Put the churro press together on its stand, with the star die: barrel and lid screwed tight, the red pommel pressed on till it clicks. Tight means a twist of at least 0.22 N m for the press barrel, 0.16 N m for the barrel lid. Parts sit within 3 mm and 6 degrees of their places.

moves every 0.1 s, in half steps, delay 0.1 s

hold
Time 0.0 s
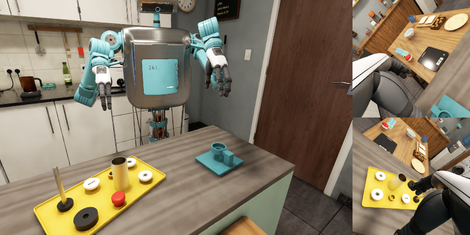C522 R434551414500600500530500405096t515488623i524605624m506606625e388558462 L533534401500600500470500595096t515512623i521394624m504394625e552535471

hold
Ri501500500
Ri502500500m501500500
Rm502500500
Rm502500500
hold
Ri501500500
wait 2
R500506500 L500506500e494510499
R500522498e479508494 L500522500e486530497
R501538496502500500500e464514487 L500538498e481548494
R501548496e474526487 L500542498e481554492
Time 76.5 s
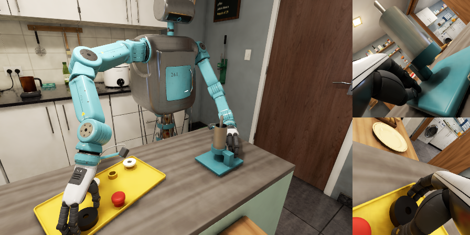C522 R442606333500600500477500403065t516505625i524585625m506585625e420515410 L559605408499578438501562578000t513452622i522449626m504449627e563564526

Rt499503500i500495500m500495500
Ri500495500m500495500
Rt500503500i500495500m500495500
Rt500498500i500495500m500499500
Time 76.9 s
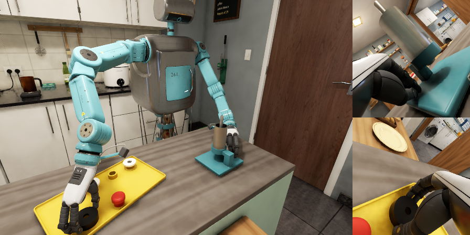C522 R442606333500600500477500403056t515508625i524579625m506579625e420515410 L559605408499578438501562578000t513452622i522449626m504449627e563564526

Rt500503500i500499500m500498500
Rt501512499i499497499m500495498
Rt501520498i499493499m500491498
Rt501520498i499491499
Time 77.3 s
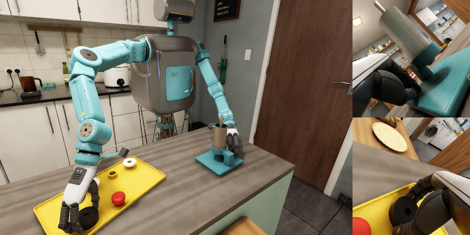C522 R442606333500600500477500403054t515508625i524577625m506577625e420515410 L559605408499578438501562578000t513452622i522449626m504449627e563564526

R500494500t501521497i499489498m500488497
R500480500i499488498
R509460504500494500500
R526442515500484500500i499490499
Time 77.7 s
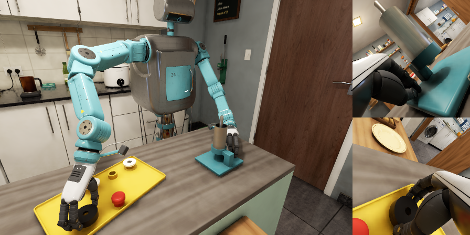C522 R442604333500600500477500403051t515510624i524576625m507577625e419515410 L559605408499578438501562578000t513452622i522449626m504449627e563564526

R547438531500470500500e456466520
R567444545500456500500e460472519
R580452553502448500500
R583456556502446500500
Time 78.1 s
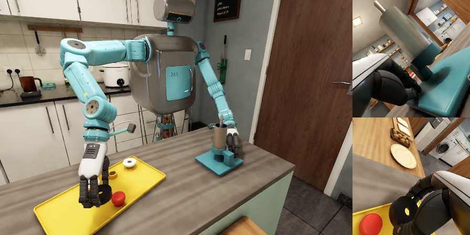C522 R451592339500600499497499400051t515510624i524576626m507576625e411509413 L559605408499578438501562578000t513452622i522449626m504449627e563564526

R583456556502444498500
R583456556502444498500
R583456556502444500500
R585456556500444500500
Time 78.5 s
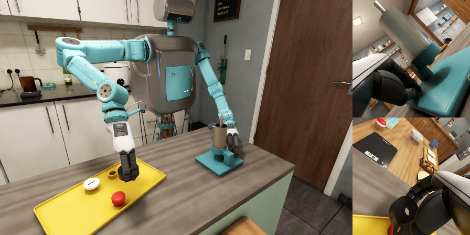C522 R468582351500600500536500407051t515510624i524576626m507576625e406507416 L559605408499578438501562578000t513452622i522449626m504449627e563564526

R585456556500444500500
R585456556502444498500
R583456556502444498500e521486486
R583456556502444500500e530480481
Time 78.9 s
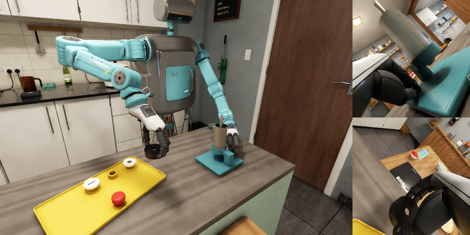C522 R487571365500600500574500433051t515510624i524576626m507576625e407505415 L559605408499578438501562578000t513452622i522449626m504449627e563564526

R583456556500444500500
R583456556502446500500
R583456556502446500500
R583456556500444500500
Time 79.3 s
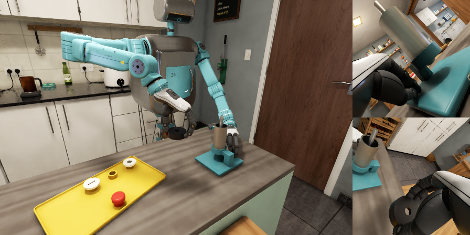C522 R505562377500600500594500467051t515510624i524576626m507576625e415502411 L559605408499578438501562578000t513452622i522449626m504449627e563564526

R585458556500444500500
R585460556500444500500e575482477
R585468556502444500500e583482481
R587476559502442500500
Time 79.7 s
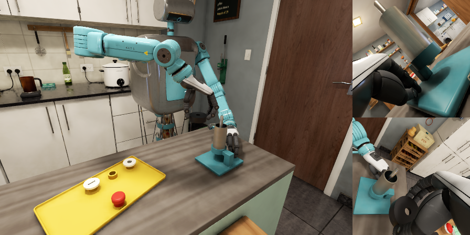C522 R522553390500600499600500508051t515510624i524576626m507576625e428498406 L559605408499578438501562578000t513452622i522449626m504449627e563564526

R587488559500442500500
R583500556500446498500
R569506545500456498500
R547508531500468500500
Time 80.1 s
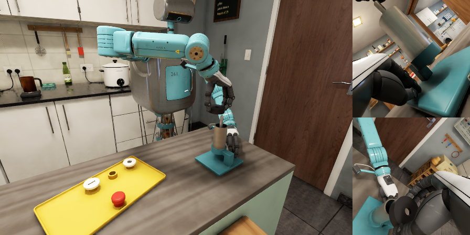C522 R538550401500600500591500542051t515510624i524576626m507576625e448498404 L559605408499578438501562578000t513452622i522449626m504449627e563563526

R528504515500482500500
R511504506
hold
hold
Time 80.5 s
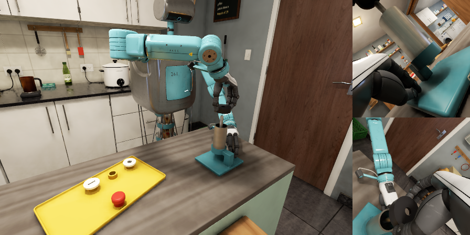C522 R545551406500600500583500556051t515510624i524576626m507576625e457500404 L559605408499578438501562578000t513452622i522449626m504449627e563563526

hold
R500512498e498500500
R500524498e504502499
R502530498
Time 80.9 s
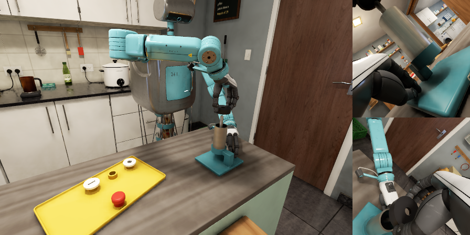C522 R544553406500600500583500556051t515510624i524576626m507576625e457500404 L559605408499578438501562578000t513452622i522449626m504449627e563563526

R502530498
R500528500
R500524500
R500526498
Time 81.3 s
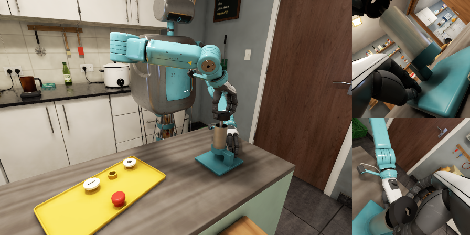C522 R545559406500600500583500556051t515510624i524576626m507576625e458502404 L559605408499578438501562578000t513452622i522449626m504449627e563564526

R500530498
R502532498
R502532498
R500526498
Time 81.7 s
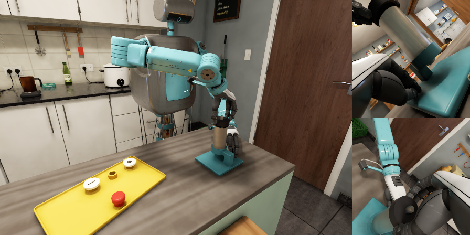C522 R545565406500600500583500556051t515510624i524576626m507576625e458505404 L559605408499578438501562578000t513452622i522449626m504449627e563564526

R500520500
R500510500
hold
hold
R500504498500514500500
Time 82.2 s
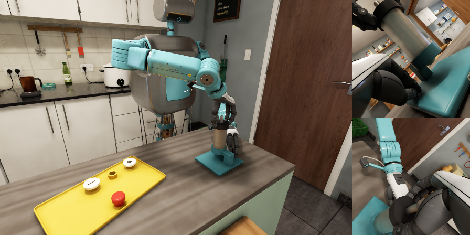C522 R545568406500600500583500556051t515510624i524576626m507576625e458507404 L559605408499578438501562578000t513452622i522449626m504449627e563564526

R501502496500534500500e482480497
R499502496500554500500
R499502496500570500500
R499502496500572500500
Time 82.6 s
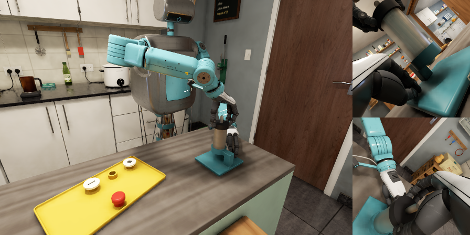C522 R545568406500600500593500537051t515510624i524576626m507576625e455504404 L559605408499578438501562578000t513452622i522449626m504449627e563564526

R498502498502568500500
R498504498502566500500e498482502
R498504500502572500500e500520498
R498504498500582500500e507542497
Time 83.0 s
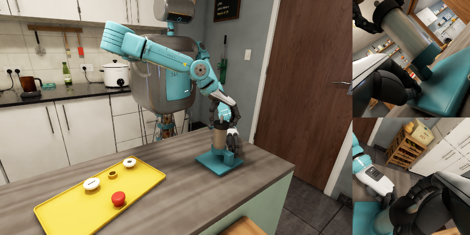C522 R545568405500600500599500488051t515510624i524576626m507577625e453496404 L559605408499578438501562578000t513452622i522449626m504449627e563564526

R499502496500592500500
R499502496500602500500
R498504498500608500500e572508509
R498502498498610500500
